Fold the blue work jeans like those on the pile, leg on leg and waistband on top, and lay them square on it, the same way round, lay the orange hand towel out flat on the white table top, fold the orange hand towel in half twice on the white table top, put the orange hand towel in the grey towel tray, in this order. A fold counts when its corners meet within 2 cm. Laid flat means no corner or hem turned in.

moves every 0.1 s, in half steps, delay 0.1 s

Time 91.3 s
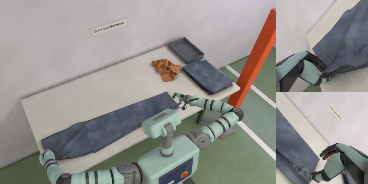C548 R578860549482595525445469578048t513509605i518570605m504569605e658806480 L363880436500600500555501417021t513478604i518444605m503444605e418804365

Lt500507500i500493500m500493500
L501498499500502500500
hold
hold
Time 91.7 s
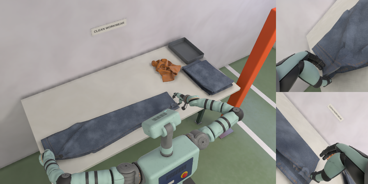C548 R578860549482595525445469578048t513509605i518570605m504569605e658806480 L363881436500600500554500416034t512484604i518437605m503437605e418805365

hold
hold
L502490493t500501500i500499500m500499500
L503484489t500503500i500497500m500497500
L504478486
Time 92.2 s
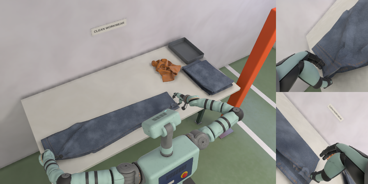C548 R578860549482595525445469578048t513509605i518570605m504569605e658806480 L363880435500600500554500416038t512486604i518436605m503436605e418804365

L504472483
L501464486497502497500t500502500i500498500m500498500
L500458492494504497500t500502500i500498500m500498500
L497456494494506497500
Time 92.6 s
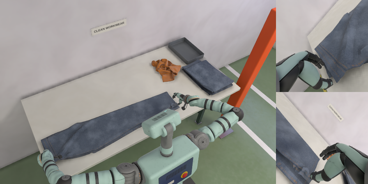C548 R578860549482595525445469578048t513509605i518570605m504569605e658806480 L363875432500600500553499415043t512488604i518433605m503433605e419802362

L497454497494508497500t501502500i500498500
L499458499493508495500i500499500m500499500
L499462499494506497500i500499500
L500472497496504498500t500501500
